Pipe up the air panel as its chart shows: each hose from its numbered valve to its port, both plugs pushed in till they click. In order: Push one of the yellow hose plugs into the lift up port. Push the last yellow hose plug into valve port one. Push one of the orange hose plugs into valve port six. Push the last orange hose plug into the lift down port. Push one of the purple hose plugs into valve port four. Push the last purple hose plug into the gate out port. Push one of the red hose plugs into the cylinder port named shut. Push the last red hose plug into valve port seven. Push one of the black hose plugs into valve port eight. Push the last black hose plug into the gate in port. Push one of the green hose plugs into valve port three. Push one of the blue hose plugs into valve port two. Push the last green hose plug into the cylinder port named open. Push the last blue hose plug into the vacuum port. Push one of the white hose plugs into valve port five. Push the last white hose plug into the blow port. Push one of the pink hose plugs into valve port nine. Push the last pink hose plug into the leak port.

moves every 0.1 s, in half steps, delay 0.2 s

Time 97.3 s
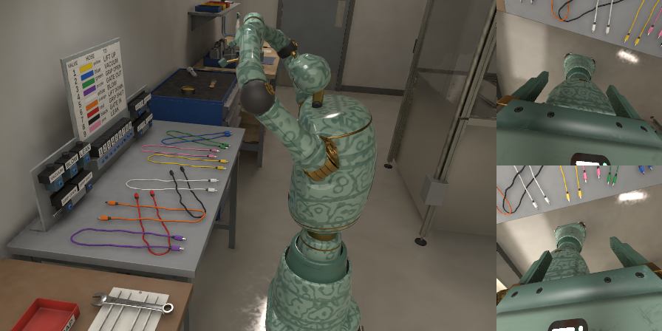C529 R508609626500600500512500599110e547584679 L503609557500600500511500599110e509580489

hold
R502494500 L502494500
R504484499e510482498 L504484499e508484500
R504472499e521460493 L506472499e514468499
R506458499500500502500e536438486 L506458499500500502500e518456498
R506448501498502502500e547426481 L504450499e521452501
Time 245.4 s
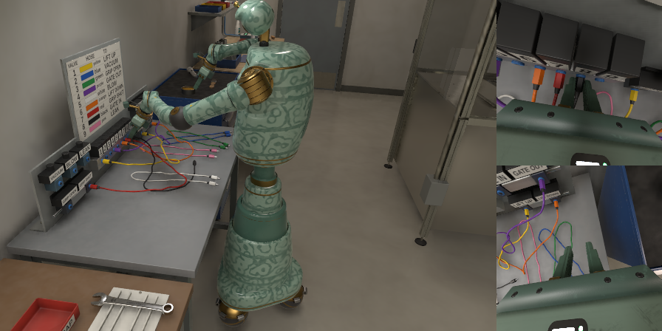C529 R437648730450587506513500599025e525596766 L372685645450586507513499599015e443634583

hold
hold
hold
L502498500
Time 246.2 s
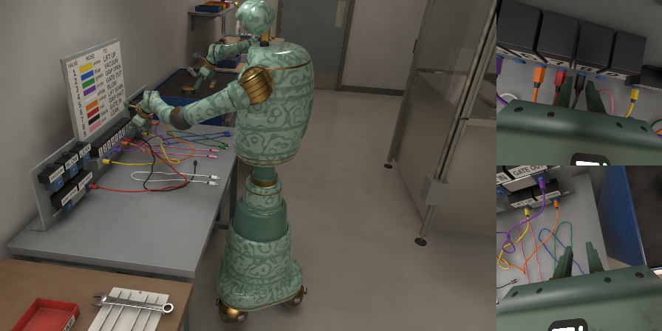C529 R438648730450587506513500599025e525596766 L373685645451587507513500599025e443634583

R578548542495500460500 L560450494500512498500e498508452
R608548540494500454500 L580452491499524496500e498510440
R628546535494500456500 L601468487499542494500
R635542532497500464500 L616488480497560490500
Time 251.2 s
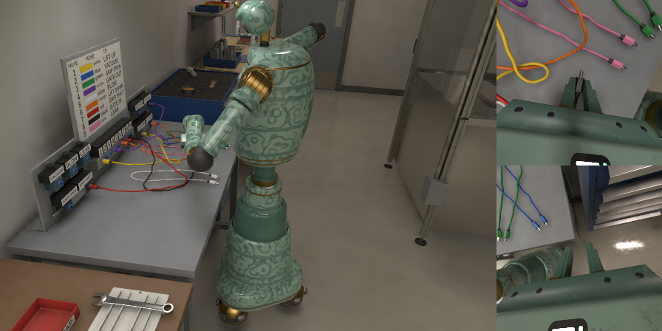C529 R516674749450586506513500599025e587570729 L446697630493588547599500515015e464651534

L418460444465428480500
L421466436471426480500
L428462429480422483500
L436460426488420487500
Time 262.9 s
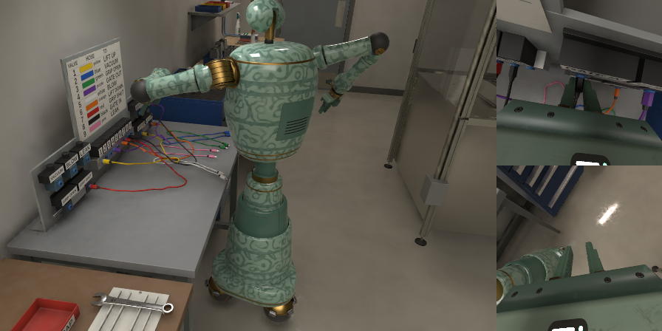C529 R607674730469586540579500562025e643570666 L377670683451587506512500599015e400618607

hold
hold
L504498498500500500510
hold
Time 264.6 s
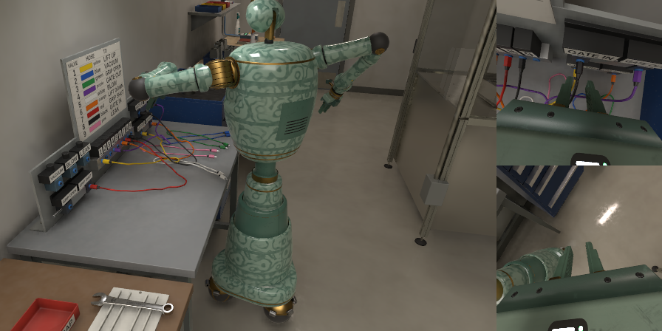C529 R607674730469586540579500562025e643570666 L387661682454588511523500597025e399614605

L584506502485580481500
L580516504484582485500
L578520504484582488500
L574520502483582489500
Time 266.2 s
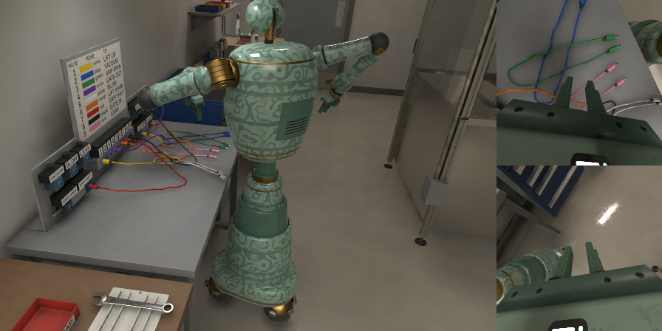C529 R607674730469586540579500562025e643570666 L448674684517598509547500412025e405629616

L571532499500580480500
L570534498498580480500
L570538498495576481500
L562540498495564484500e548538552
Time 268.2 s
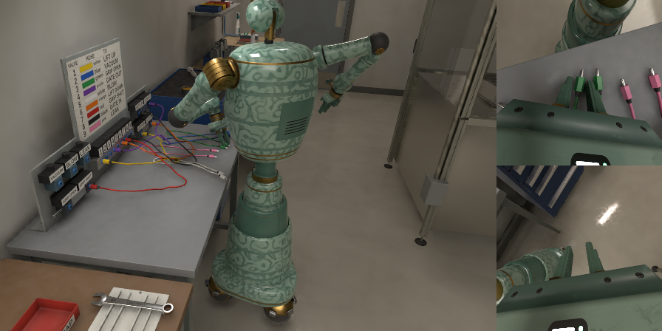C529 R607674730469586540579500562025e643570666 L481708684537588472440500420025e430654634

hold
L500500500500500500474
hold
hold
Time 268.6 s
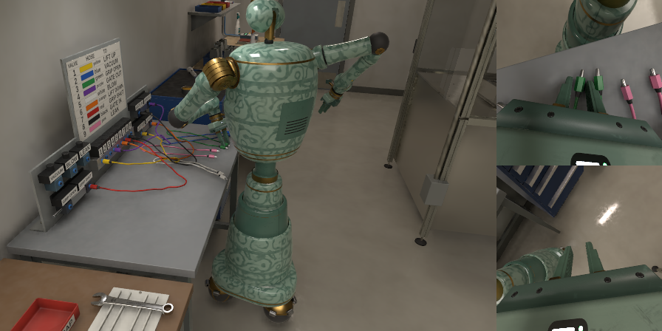C529 R607674730469586540579500562025e643570666 L481708684538588472440500420024e430654634

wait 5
L501500498
hold
hold
L497474498
L494444495
L480420490500496500500e460464497
L464408485500488503500e448454485
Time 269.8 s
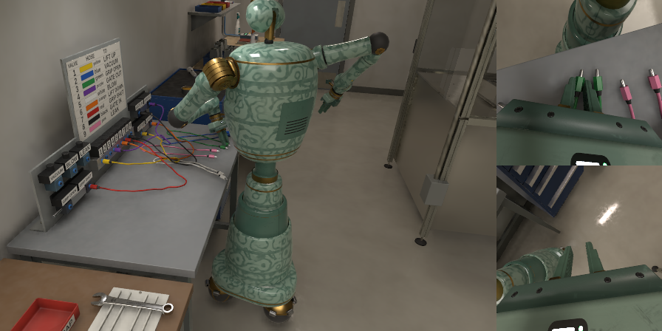C529 R607674730469586540579500562025e643570666 L481706684538588472440500420015e429653634

L443406476502470504500
L425412470502450507500
L405422462503432510500
L393430458503422512500
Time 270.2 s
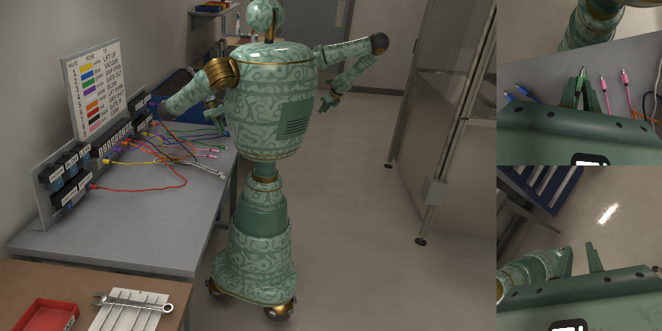C529 R607674730469586539579500562025e644570666 L473688681538590478449501414015e417644629

L389438454500416513500
L387444453497412513500
L390454450496412512500
L395460446495412509500
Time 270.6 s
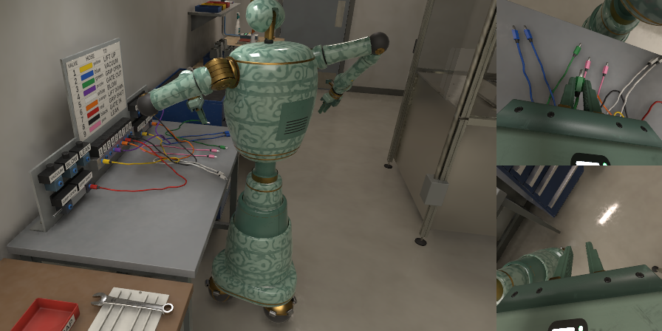C529 R607674730469586540579500562025e644570666 L455674673537593499494501400015e404629605

L400466440495412506500
L403472435496412505500
L409480432498412503500
L410484427499412502500
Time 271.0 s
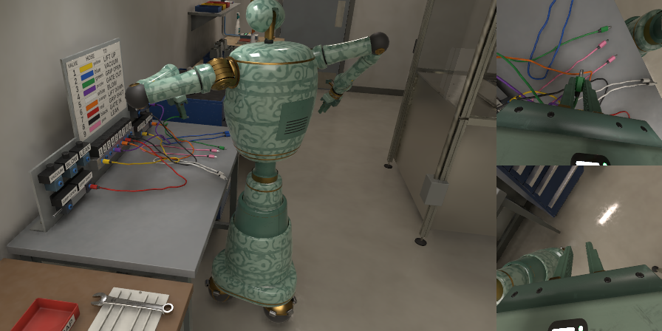C529 R607674730469586540579500562025e644570666 L432664662524596517557500418015e403612579

L410488423500412500500
L413492420503412500500
L415496417506412502500
L417500411508414503500
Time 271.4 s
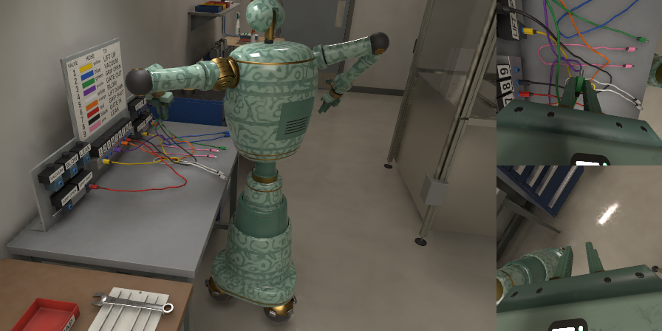C529 R607674730469586540579500562025e644570666 L412660647508596527596500471015e412592559

L422504404509414505500
L430510398511412506500e556454467
L462526389510412510500e556468467
L497544389509416512500e553488465
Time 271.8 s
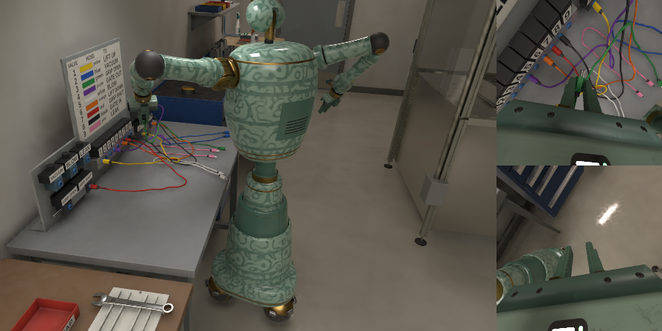C529 R607674730469586540579500562025e644570666 L391660626485594530590500544015e425576549

L513568409507420513500e531532466
L508586438507426513500e500570477
L470580474506440512500
L433562499503456510500
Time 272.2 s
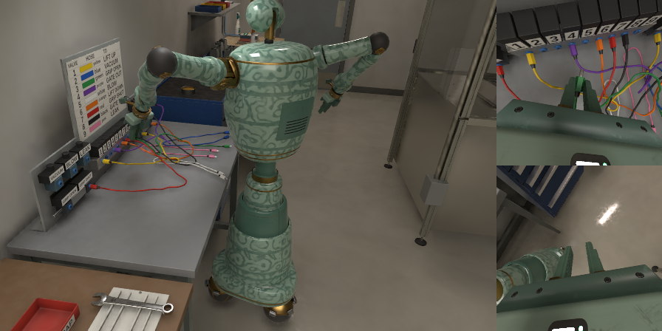C529 R607674730469586540579500562025e643570667 L387670603461590520546500589015e435575542

L433544509499474504500
L451526508
L474510505
hold
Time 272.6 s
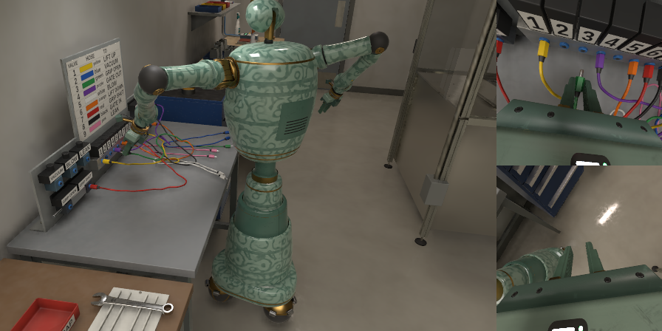C529 R607673730469587539579500562025e643570667 L377684600451587507513499599015e426588546

L499500502
hold
hold
hold
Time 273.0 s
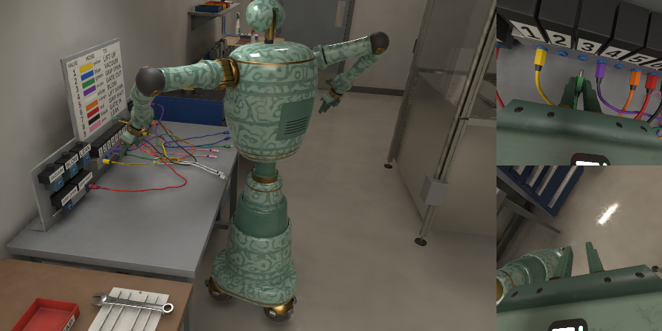C529 R607674730469586540579500562025e643570667 L374685601451587507513500599015e424590547

L496498499
L491498498
L488498496
L487498497
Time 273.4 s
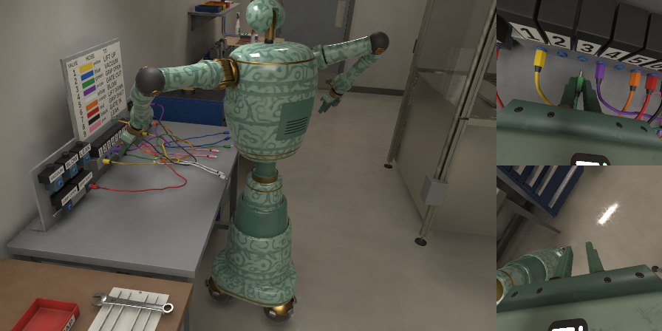C529 R607674730469586540579500562025e643570667 L373685601451587507513500599015e423590547

L488498499
L489498501
L489500501
L489500501
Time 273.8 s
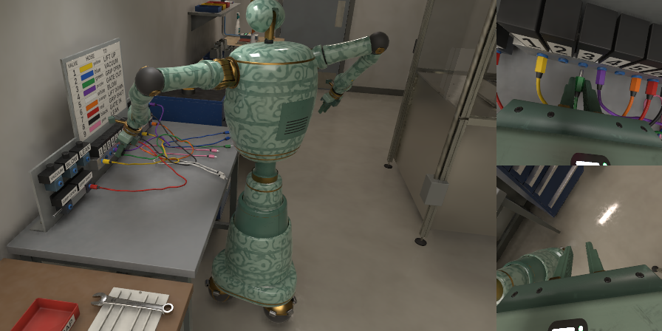C529 R607674730469586540579500562025e643570667 L371685600451587507513500599015e423590548

L489500501
L489498501
hold
L492500501500500503500
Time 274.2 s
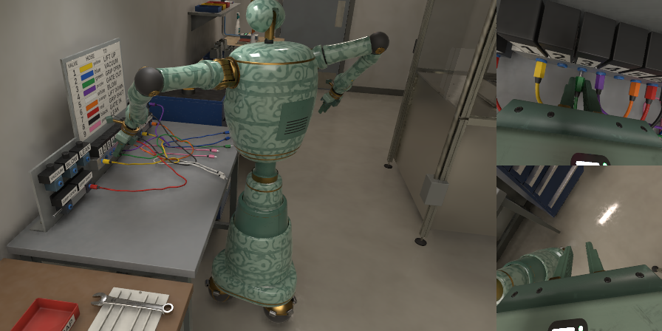C529 R607674730469586540579500562025e643570667 L369685600451587507513500599015e422590548

hold
hold
hold
L486500502
L478500503
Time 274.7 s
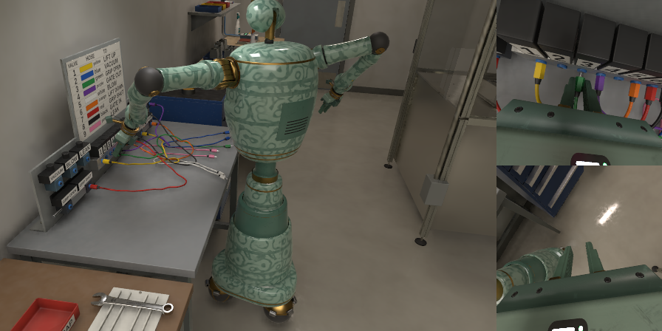C529 R607674730469586540579500562025e643570667 L368685600451587507513500599015e422591548

L474498505
L469500504
hold
hold
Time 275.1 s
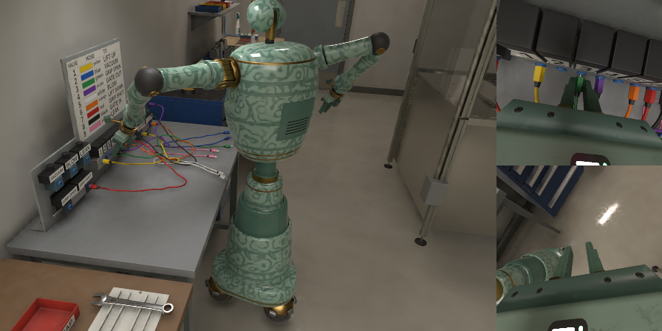C529 R608674730469586540579500562025e643570667 L366685601452587507513500599015e421591549

L489498501
L497498500
L503498500
L506498499
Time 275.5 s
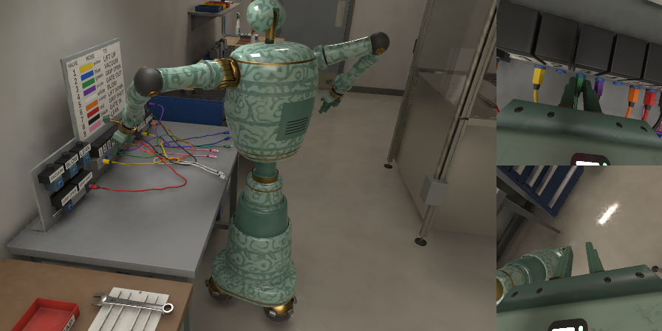C529 R607674730469586540579500562025e643570667 L366685601452587507513500599015e421591549

L507498501
hold
hold
L507498501501502498510
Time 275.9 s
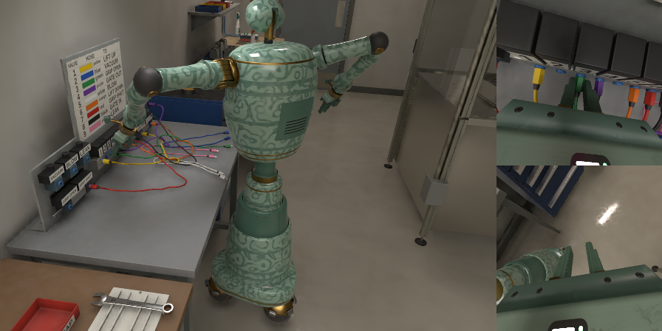C529 R607673730469586540579500561025e643570667 L366685601450586507513500599015e421591549

hold
L503498500500500500500
hold
hold
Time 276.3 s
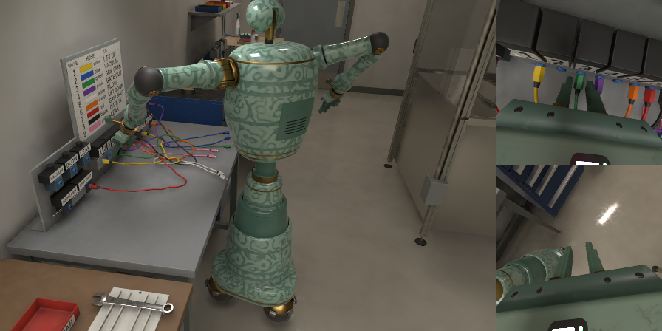C529 R607674730469586540579500562025e643570667 L367685601450587508513499599025e422591549

hold
hold
L518476496
L539454495498502499500
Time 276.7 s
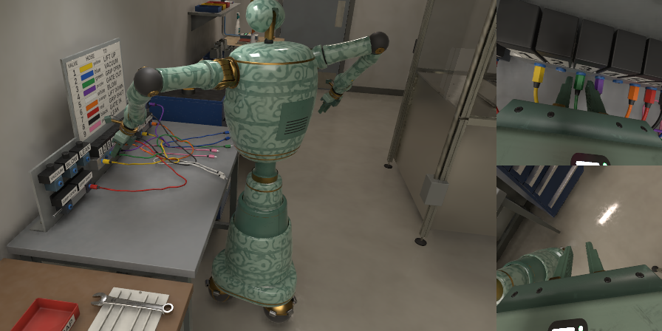C529 R607674730469586540579500562025e643570667 L367685601450587507513499599025e422591549

L569444493497512490500e551460464
L584442502497526485500e556452467
L560438537493538477500e523460493
L525440575489546471500e477486523
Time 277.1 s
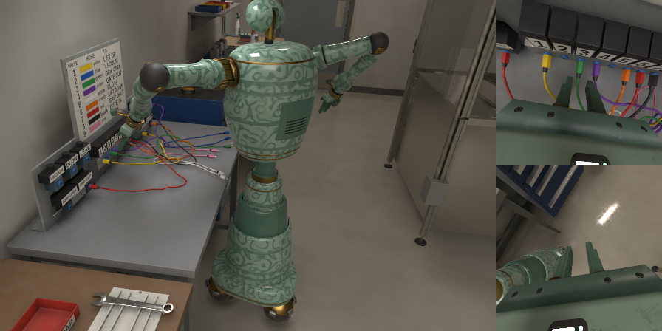C529 R607673730469586540579500562025e643570667 L377675600455589509519500598025e428585544

Re501504496 L507456609486554469500e440520542
L509474623485560471500e415552564
L534494623482564474500e414572572
L559508617483564479500
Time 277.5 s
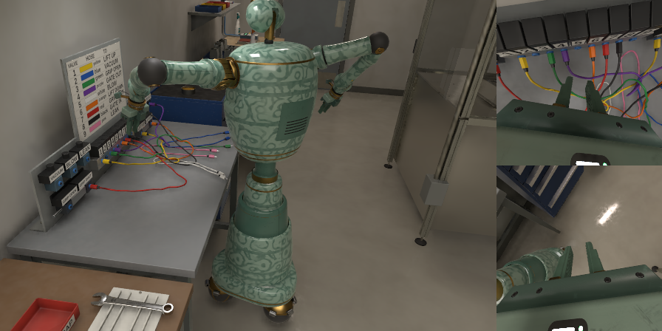C529 R607673730469586540579500562025e643570667 L383664617477596513553501585025e426582547

L572516609485566486500
L580522602489568491500
L584526601497570498500
L585526599504570501500
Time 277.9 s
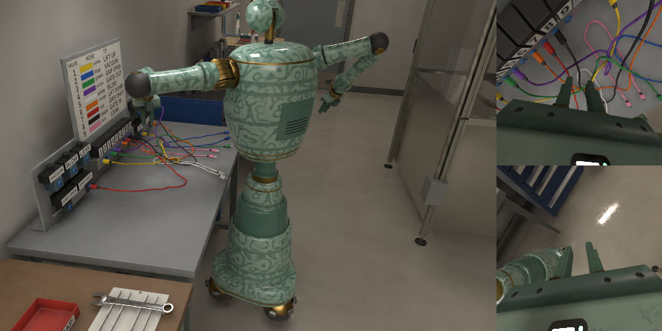C529 R607674730469586540579500562025e643570666 L396666641496600508587500549025e409598564

L588526599512568501500e480558581
L592526597517568501500e488552577
L597526593522566497500
L604526588528562494500
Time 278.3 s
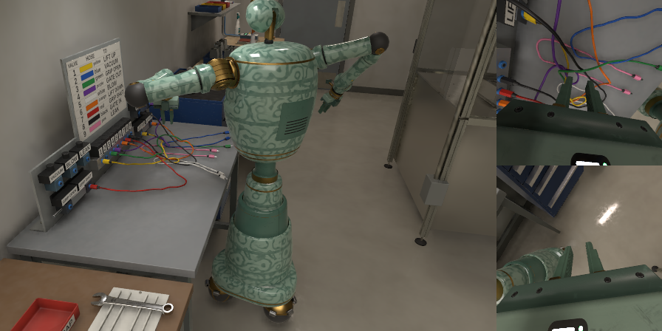C529 R607673730469586540579500562025e643570666 L413672660500599511600499505025e402613582

L609524582531558489500
L614524575531554486500
L618524566527548485500
L620524560522542484500
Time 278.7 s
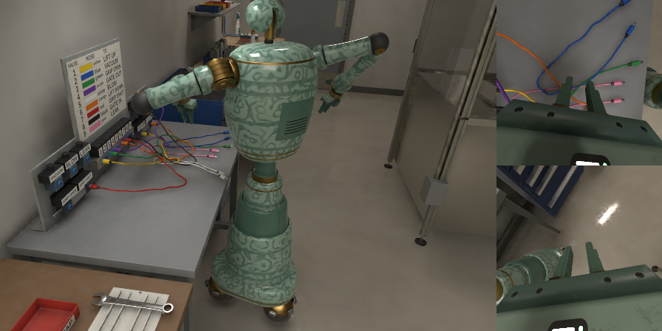C529 R607674730469586540579500562025e643570666 L438678682515595528589499454025e403626597

L617528555517528488500
L610532550508512493500
L603542544502504497500
L587550537
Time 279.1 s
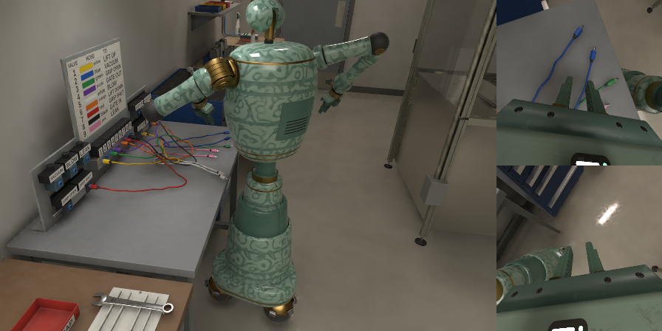C529 R607674730469586540579500562025e643570666 L463684694532588535574500432025e409639610

L557554524
L529550512
L510532503
hold
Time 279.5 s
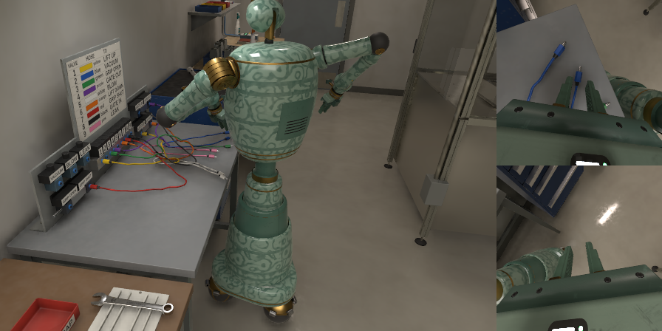C529 R607674730469586539579500562025e643570666 L479693702533588534573499431025e420649622

L498502499
hold
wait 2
L505518506503500500500
L509536512504500498500
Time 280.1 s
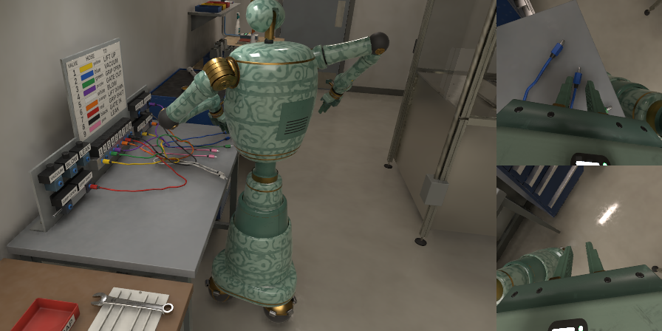C529 R607674730469586540579500562025e643570666 L480697702533588535573499432025e422651622

L510542510504500498500
L507538508504500498500
L503532502
L500522500
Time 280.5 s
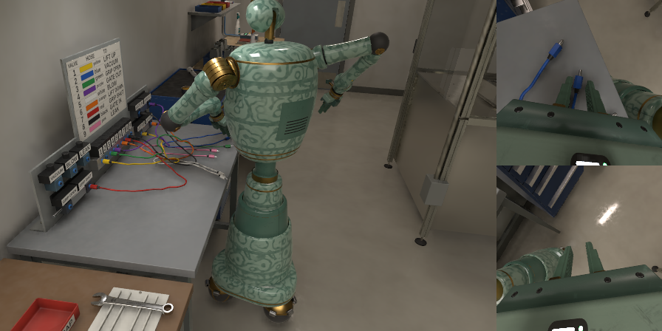C529 R607674730469586540579500562025e643570666 L481703704534587537573500432025e424654622

L500512500e509508495
hold
hold
hold
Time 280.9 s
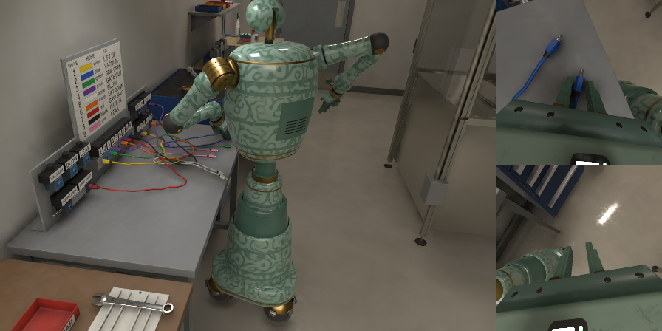C529 R607673730469586540579500562025e643570666 L482708704535586538573500432025e427656621

L500502500500500500474
hold
hold
hold
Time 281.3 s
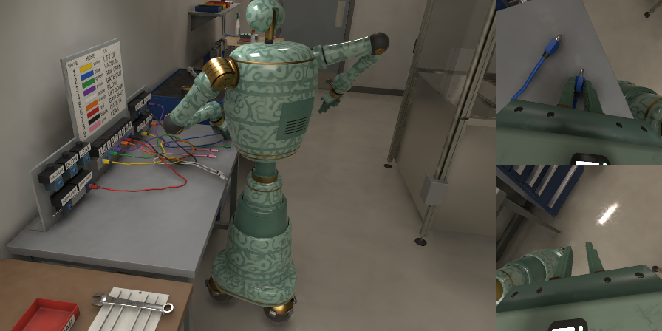C529 R607674730469586540579500562025e644570666 L482708704535586537573500432015e427656621

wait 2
L496474502
L491446498
L480420487499498502500
L460406474496494502500
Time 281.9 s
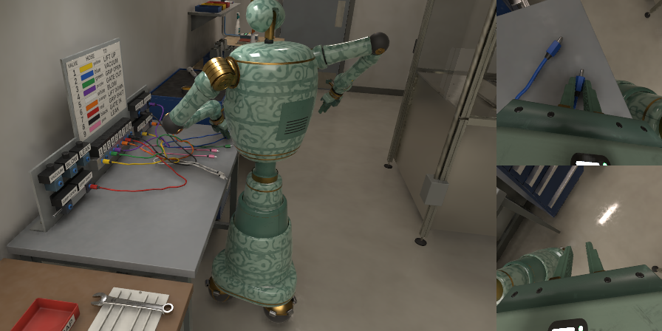C529 R607674730469586540579500562025e644570666 L481704704535586538573500432015e426656621

L435408457491484505500
L412418444483472512500
L396432435476462514500
L388444429473456515500
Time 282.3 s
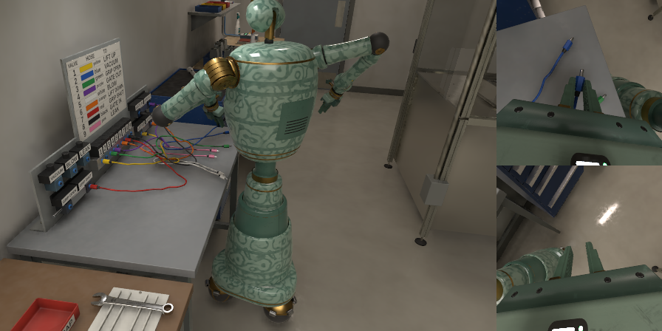C529 R607674730469586540579500562025e644570666 L471685697528589537579500439015e416647618

L385450423473452512500
L386456419471450511500
L388460416469448507500
L389464411472444504500
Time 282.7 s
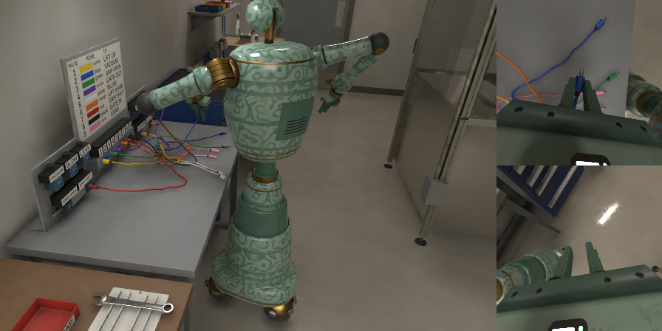C529 R607674730469586540579500562025e644570666 L447673682509596526595500468015e405630608

L394468405476442502500
L398474400480440500500
L403482397486440499500
L406486392493440499500
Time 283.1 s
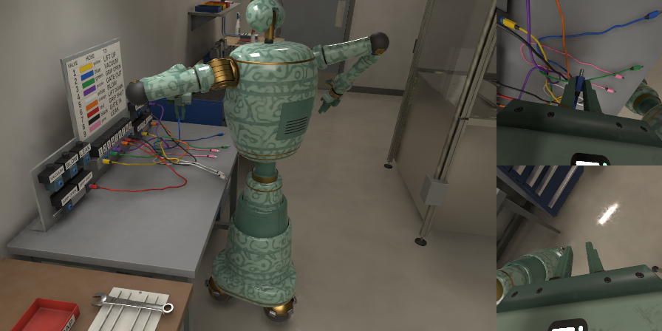C529 R607674730469586540579500562025e644570666 L424666663500599510600499508015e400614591

L412492391500440500500
L415496388505440504500
L415498388508442509500
L416498387513442513500
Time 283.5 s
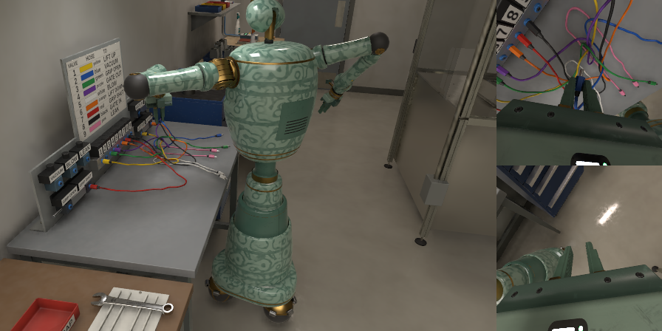C529 R607674730469586540579500562025e644570666 L405664640497600506586499551015e407601568

L421502386517444518500e579436427
L432506382516448522500e581448438
L463516378513450525500e585456442
L498528382512452527500e585468449
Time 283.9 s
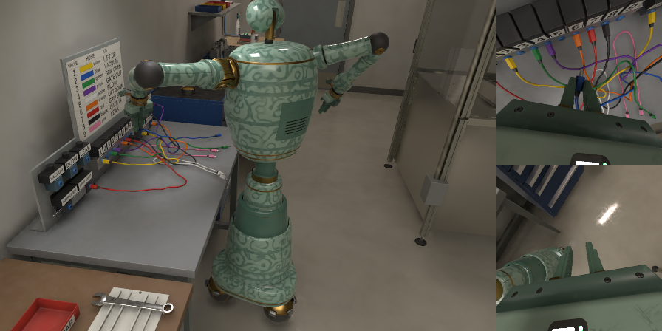C529 R607674730469586540579500562025e643570666 L389664619486598512561499579015e422585549

L517552407509456527500e563502461
L512572436508460526500e530538475
L472572474506468522500e484558498
L434560500502478517500e451556518
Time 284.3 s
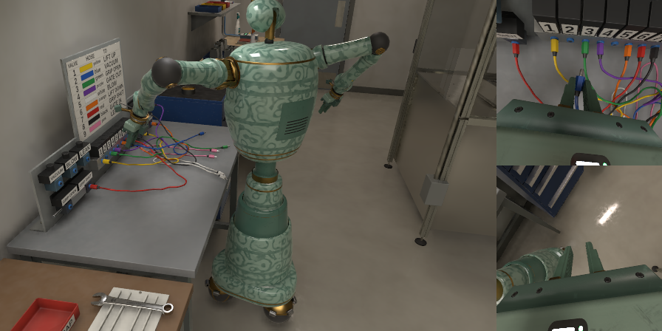C529 R608674730469586540579500561025e643570667 L386673593460591511525500597015e439580538

L433542509500488510500e449542526
L448524508
L474510505
hold
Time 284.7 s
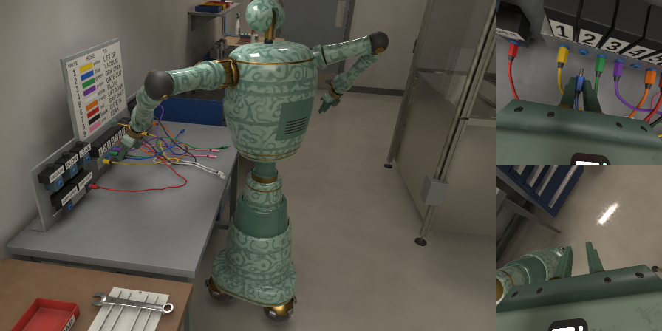C529 R607674730469587539579500562025e643570667 L374685592450586506511499599015e432591540

hold
hold
hold
hold
hold
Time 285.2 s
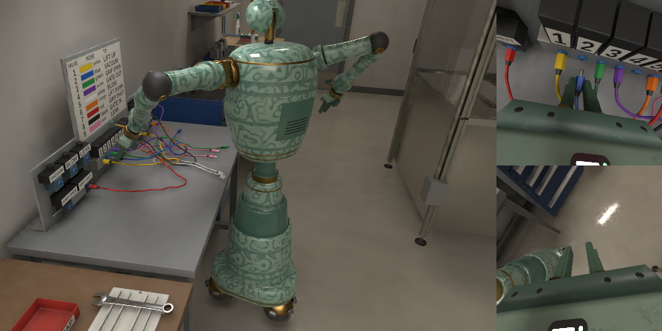C529 R607674730469586540579500562025e643570667 L372686592449586506511500599015e430592542

L497500500
hold
hold
L500498500
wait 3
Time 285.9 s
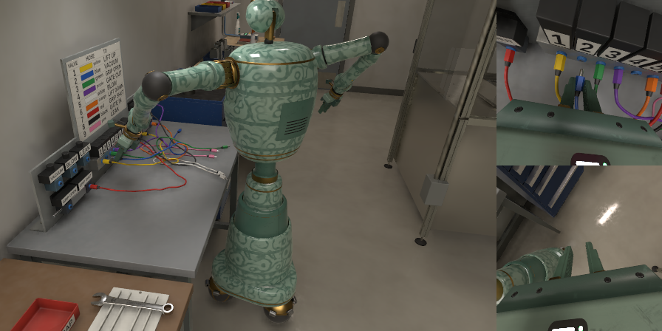C529 R607674730469586540579500562025e643570667 L372686592449586506511500599015e430592542

L497498498
L492496497
L491496495
L489496494
L491498495
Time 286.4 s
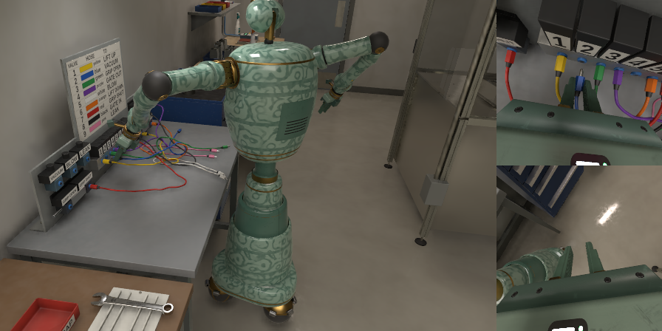C529 R607674730469586540579500562025e643570667 L371685592449586506511500599015e430592542

L493498499
L490498503
L489500501
L489500501
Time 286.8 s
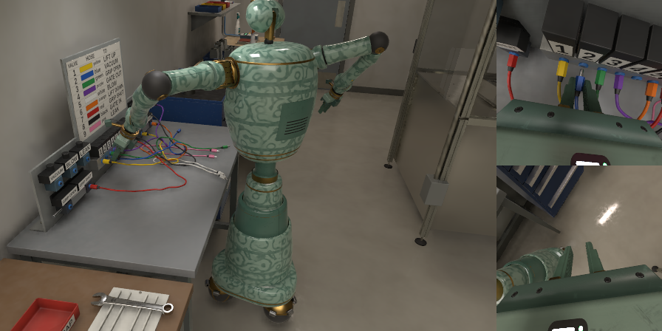C529 R607674730469586540579500562025e643570667 L370685591449586506511500599015e430591542

L489500501
L492498501500500500500
hold
hold
